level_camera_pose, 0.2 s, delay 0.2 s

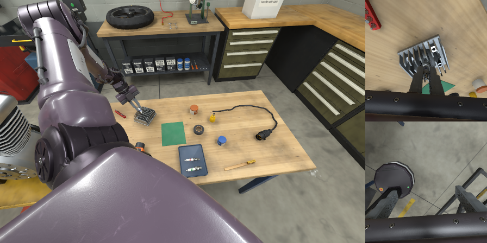R 506 371 -213, 0 100 0, 73 0 -68, 110. L -257 581 540, 39 91 -16, 73 -20 65, 11. Base. Head 43 53. Camera 658, 0 80 60, 100 0 0
R627593197500600500573500432110 L436645385539591484573480565011 B500500500 E500500

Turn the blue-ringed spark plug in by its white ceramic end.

L436645385539591484571481568022
